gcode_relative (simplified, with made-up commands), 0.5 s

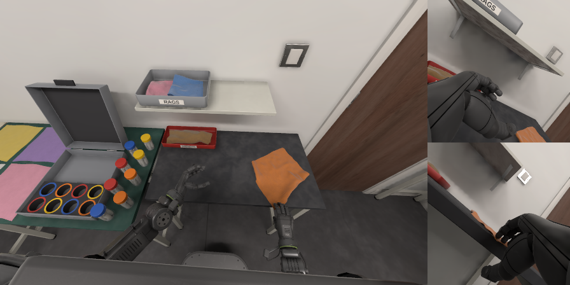R 339 -251 -12, 73 -2 -68, 68 -3 73, 50, tips 13 8 105, 18 71 105, 3 70 105, -11 71 102, -23 72 92. L 402 54 171, 36 -92 -17, -93 -33 -17, 49, tips 13 -8 105, 18 -70 105, 3 -70 105, -11 -71 102, -23 -73 92. Base. Camera 126 5 710, 63 4 -78, 6 -100 0

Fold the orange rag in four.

T1 G91 G1 X5.5 Y1.7 Z3.9 A0.0 B-0.3 C0.0 S48.5
T2 G91 G1 X0.0 Y0.0 Z0.0 A0.0 B0.0 C0.0 S49.3
